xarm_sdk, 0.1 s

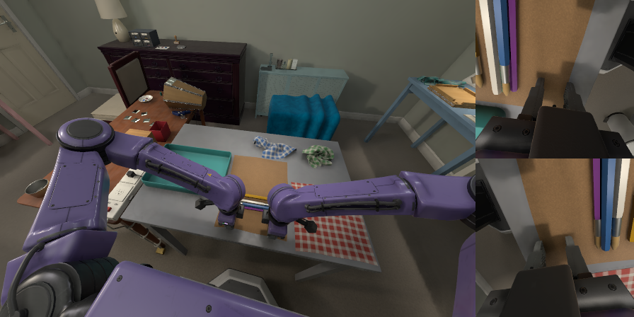R 330 -57 13, 0 0 -100, 100 2 0, 35. L 326 93 13, 0 0 -100, -100 -4 0, 34. Base. Camera 125 18 592, 65 15 -75, 23 -97 0
right.set_servo_cartesian([330.1, -56.8, 13.2, -180.0, 0.0, 91.1])
right.set_gripper_position(316)
left.set_servo_cartesian([326.0, 92.9, 13.2, -180.0, -0.2, -87.9])
left.set_gripper_position(309)
base.move(0.0, 0.0, 0.0)

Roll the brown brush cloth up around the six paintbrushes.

right.set_servo_cartesian([330.2, -56.9, 10.2, -179.9, 0.0, 91.1])
right.set_gripper_position(280)
left.set_servo_cartesian([326.1, 93.0, 10.1, -180.0, -0.1, -87.9])
left.set_gripper_position(282)
